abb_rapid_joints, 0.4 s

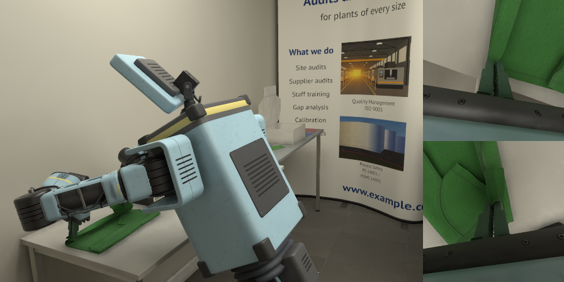R joints 111 27 -93 100 68 -80 -16, 546 -92 73, 26 1 -96, 96 2 26, 4. L joints 102 37 -87 101 63 -80 -24, 554 168 40, 26 0 -97, -97 -1 -26, 4. Torso joints 392. Base. Camera -543 996 616, 50 -85 -19, -87 -50 -4
T_ROB_R: MoveAbsJ [111.3,27.2,-93.3,99.8,68.4,-80.2,-15.9], vmax, fine, tool0;
T_ROB_R: g_MoveTo 4.4;
T_ROB_L: MoveAbsJ [102.2,37.3,-86.5,100.9,63.2,-79.8,-24.4], vmax, fine, tool0;
T_ROB_L: g_MoveTo 3.7;
Set_torso [392.0];
Set_base [0.0,0.0,0.0];

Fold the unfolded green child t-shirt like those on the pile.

T_ROB_R: MoveAbsJ [110.2,29.1,-96.6,107.6,61.6,-79.0,-8.4], vmax, fine, tool0;
T_ROB_R: g_MoveTo 5.4;
T_ROB_L: MoveAbsJ [101.1,38.9,-87.5,105.6,58.0,-78.8,-20.3], vmax, fine, tool0;
T_ROB_L: g_MoveTo 5.3;
Set_base [0.0,0.2,0.0];
